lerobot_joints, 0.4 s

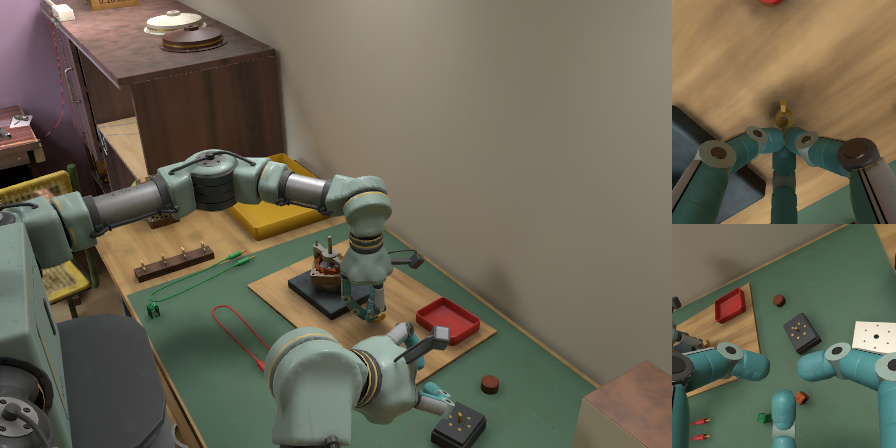R joints 56 57 -21 128 -142 104 -29, 519 -270 228, 71 34 -62, -33 -61 -72, 24, tips 0 -20 133, 17 10 132, -17 10 132. L joints 93 13 -97 58 -117 104 -72, 625 92 41, 0 -1 -100, 9 -100 1, 0, tips 0 9 146, 6 -4 147, -4 -2 145. Torso joints 258. Base. Camera 201 -777 804, 34 79 -51, 91 -41 -4
{"right_j1.pos": 55.6, "right_j2.pos": 57.3, "right_j3.pos": -21.1, "right_j4.pos": 127.9, "right_j5.pos": -142.3, "right_j6.pos": 104.4, "right_j7.pos": -29.4, "right_grip.pos": 17, "right_thumb_x.pos": 0.0, "right_thumb_y.pos": -20.0, "right_thumb_z.pos": 132.8, "right_index_x.pos": 17.2, "right_index_y.pos": 9.8, "right_index_z.pos": 132.2, "right_middle_x.pos": -17.1, "right_middle_y.pos": 9.7, "right_middle_z.pos": 132.2, "left_j1.pos": 92.7, "left_j2.pos": 12.9, "left_j3.pos": -96.8, "left_j4.pos": 58.1, "left_j5.pos": -116.7, "left_j6.pos": 103.6, "left_j7.pos": -72.4, "left_grip.pos": 0, "left_thumb_x.pos": 0.0, "left_thumb_y.pos": 8.7, "left_thumb_z.pos": 146.1, "left_index_x.pos": 6.3, "left_index_y.pos": -4.0, "left_index_z.pos": 146.5, "left_middle_x.pos": -4.4, "left_middle_y.pos": -2.4, "left_middle_z.pos": 145.2, "t1.pos": 257.7, "forward.pos": 0.0, "left.pos": 0.0, "turn_left.pos": 0.0}

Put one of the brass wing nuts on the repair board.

{"right_j1.pos": 55.6, "right_j2.pos": 57.3, "right_j3.pos": -21.1, "right_j4.pos": 127.9, "right_j5.pos": -142.3, "right_j6.pos": 104.4, "right_j7.pos": -29.4, "right_grip.pos": 17, "right_thumb_x.pos": 0.0, "right_thumb_y.pos": -19.5, "right_thumb_z.pos": 132.9, "right_index_x.pos": 17.4, "right_index_y.pos": 9.9, "right_index_z.pos": 132.4, "right_middle_x.pos": -17.4, "right_middle_y.pos": 9.8, "right_middle_z.pos": 132.4, "left_j1.pos": 91.7, "left_j2.pos": 13.8, "left_j3.pos": -96.7, "left_j4.pos": 61.1, "left_j5.pos": -118.3, "left_j6.pos": 101.4, "left_j7.pos": -69.1, "left_grip.pos": 0, "left_thumb_x.pos": 1.0, "left_thumb_y.pos": -3.3, "left_thumb_z.pos": 140.1, "left_index_x.pos": -5.7, "left_index_y.pos": 10.0, "left_index_z.pos": 136.5, "left_middle_x.pos": -0.1, "left_middle_y.pos": -0.2, "left_middle_z.pos": 142.8, "t1.pos": 257.7, "forward.pos": 0.0, "left.pos": 0.0, "turn_left.pos": 0.0}
